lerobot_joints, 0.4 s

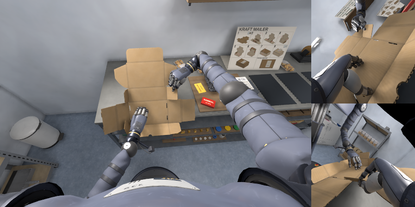R joints 63 15 -51 25 109 -105 -108, 565 -130 969, -24 37 -90, -39 81 44, 0, tips 14 32 123, 18 43 123, 6 44 66, -10 40 59, -21 40 53. L joints -15 8 -30 100 -76 -17 61, 464 51 844, 70 1 -72, -65 41 -64, 82, tips 14 2 124, 21 -95 125, 4 -96 124, -12 -97 122, -28 -97 106. Torso joints 801. Base. Head -4 56. Camera 118 -5 1500, 56 -3 -83, -6 -100 0
{"right_j1.pos": 63.2, "right_j2.pos": 14.6, "right_j3.pos": -50.6, "right_j4.pos": 25.3, "right_j5.pos": 109.1, "right_j6.pos": -104.7, "right_j7.pos": -107.5, "right_grip.pos": 0, "right_thumb_x.pos": 14.5, "right_thumb_y.pos": 31.7, "right_thumb_z.pos": 123.4, "right_index_x.pos": 18.1, "right_index_y.pos": 42.7, "right_index_z.pos": 122.5, "right_middle_x.pos": 6.2, "right_middle_y.pos": 43.9, "right_middle_z.pos": 65.9, "right_ring_x.pos": -9.7, "right_ring_y.pos": 40.1, "right_ring_z.pos": 58.6, "right_little_x.pos": -21.3, "right_little_y.pos": 39.7, "right_little_z.pos": 52.9, "left_j1.pos": -14.8, "left_j2.pos": 8.1, "left_j3.pos": -29.6, "left_j4.pos": 99.7, "left_j5.pos": -75.8, "left_j6.pos": -16.7, "left_j7.pos": 60.9, "left_grip.pos": 86, "left_thumb_x.pos": 13.8, "left_thumb_y.pos": 1.6, "left_thumb_z.pos": 123.9, "left_index_x.pos": 21.2, "left_index_y.pos": -95.4, "left_index_z.pos": 125.3, "left_middle_x.pos": 3.5, "left_middle_y.pos": -96.0, "left_middle_z.pos": 124.1, "left_ring_x.pos": -12.5, "left_ring_y.pos": -96.6, "left_ring_z.pos": 121.6, "left_little_x.pos": -27.8, "left_little_y.pos": -96.8, "left_little_z.pos": 106.3, "t1.pos": 800.7, "forward.pos": 0.0, "left.pos": 0.0, "turn_left.pos": 0.0, "pan.pos": -3.6, "tilt.pos": 56.1}

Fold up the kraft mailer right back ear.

{"right_j1.pos": 62.5, "right_j2.pos": 15.5, "right_j3.pos": -50.7, "right_j4.pos": 28.0, "right_j5.pos": 108.6, "right_j6.pos": -103.1, "right_j7.pos": -106.4, "right_grip.pos": 0, "right_thumb_x.pos": 19.4, "right_thumb_y.pos": 63.5, "right_thumb_z.pos": 109.5, "right_index_x.pos": 23.2, "right_index_y.pos": 18.4, "right_index_z.pos": 106.5, "right_middle_x.pos": 6.2, "right_middle_y.pos": 45.0, "right_middle_z.pos": 62.9, "right_ring_x.pos": -9.7, "right_ring_y.pos": 40.9, "right_ring_z.pos": 57.3, "right_little_x.pos": -21.4, "right_little_y.pos": 41.3, "right_little_z.pos": 51.2, "left_j1.pos": -13.4, "left_j2.pos": 8.5, "left_j3.pos": -30.0, "left_j4.pos": 98.9, "left_j5.pos": -71.7, "left_j6.pos": -17.7, "left_j7.pos": 58.1, "left_grip.pos": 85, "left_thumb_x.pos": 15.1, "left_thumb_y.pos": 1.4, "left_thumb_z.pos": 124.1, "left_index_x.pos": 21.2, "left_index_y.pos": -94.8, "left_index_z.pos": 125.0, "left_middle_x.pos": 3.8, "left_middle_y.pos": -95.7, "left_middle_z.pos": 124.8, "left_ring_x.pos": -12.5, "left_ring_y.pos": -96.5, "left_ring_z.pos": 121.6, "left_little_x.pos": -27.7, "left_little_y.pos": -96.8, "left_little_z.pos": 106.5, "t1.pos": 800.3, "forward.pos": 0.0, "left.pos": 0.0, "turn_left.pos": 0.0, "pan.pos": -3.5, "tilt.pos": 56.0}
